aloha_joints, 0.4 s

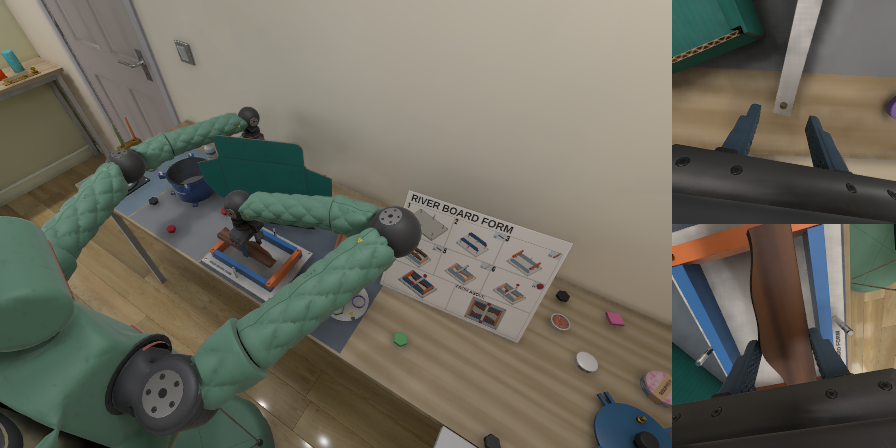R joints 108 37 -110 128 -85 74 10, 575 -58 115, -1 0 -100, -98 20 1, 55. L joints 89 22 -92 50 -90 86 6, 1059 208 81, 1 0 -100, 37 93 0, 52. Torso joints 659. Base. Camera 22 -593 1039, 61 25 -75, 36 -93 -1
[1.548, 0.378, -1.608, 0.864, -1.566, 1.508, 0.107, 0.47, 1.880, 0.637, -1.925, 2.230, -1.477, 1.293, 0.169, 0.50, 0.659, 0.000, 0.000, 0.000]

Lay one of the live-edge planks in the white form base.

[1.548, 0.378, -1.608, 0.863, -1.566, 1.508, 0.106, 0.47, 1.873, 0.637, -1.928, 2.231, -1.487, 1.289, 0.171, 0.46, 0.659, 0.000, 0.000, 0.000]
